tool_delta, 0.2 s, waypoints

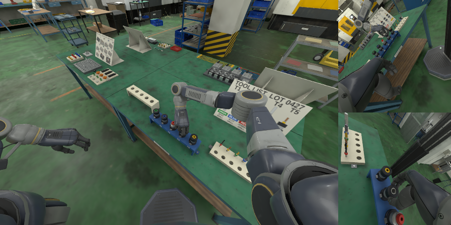R 83 568 351, 0 100 0, 12 0 -99, 33, tips 15 24 124, 24 72 125, 5 72 125, -10 40 63, -21 39 57. L -398 487 195, 0 100 0, -94 0 -34, 40, tips 15 -19 124, 24 -74 125, 7 -74 125, -10 -40 66, -21 -39 60. Base. Camera 712, 0 77 64, 100 0 0

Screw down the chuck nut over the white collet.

R501500501500500548485t504533488i498481494m501482493r500500497l500501498 L500500500500500500501t500500500i500500500m500500500r500500500l500500500 B500500500
